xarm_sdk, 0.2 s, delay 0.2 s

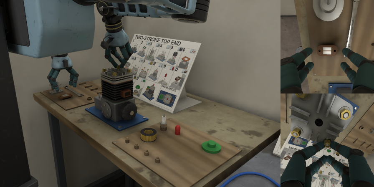R 424 74 194, 30 8 -95, -23 97 1, 7, tips 18 -11 130, 19 12 130, -19 4 131, -19 -6 130. L 359 360 62, 0 0 -100, 98 -21 0, 64, tips 18 40 131, 19 -40 131, -19 -40 131, -19 40 131. Base. Camera -278 -561 412, 74 57 -34, 61 -79 0
right.set_servo_cartesian([424.5, 73.7, 194.2, 179.5, 18.0, -167.1])
right.set_gripper_position(56)
right.move_thumb(18.0, -11.2, 130.3)
right.move_index(18.6, 12.3, 130.4)
right.move_middle(-18.6, 4.1, 130.6)
right.move_ring(-18.6, -6.4, 130.3)
left.set_servo_cartesian([359.2, 360.2, 62.5, 179.9, 0.2, 78.0])
left.set_gripper_position(486)
left.move_thumb(18.3, 40.1, 131.3)
left.move_index(18.6, -39.9, 131.3)
left.move_middle(-18.6, -39.9, 130.8)
left.move_ring(-18.6, 39.8, 130.9)
base.move(0.0, 0.0, 0.0)

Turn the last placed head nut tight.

right.set_servo_cartesian([423.6, 75.4, 197.8, 179.6, 17.9, -159.7])
right.set_gripper_position(73)
right.move_thumb(18.3, -13.5, 130.4)
right.move_index(18.6, 14.5, 130.6)
right.move_middle(-18.6, 6.3, 130.7)
right.move_ring(-18.6, -8.7, 130.4)
left.set_servo_cartesian([359.3, 360.1, 62.4, 179.9, 0.1, 78.0])
left.set_gripper_position(488)
left.move_thumb(18.4, 39.7, 131.1)
left.move_index(18.6, -39.7, 131.3)
left.move_middle(-18.6, -40.4, 130.7)
left.move_ring(-18.6, 40.2, 130.9)
base.move(0.0, 0.1, 0.0)
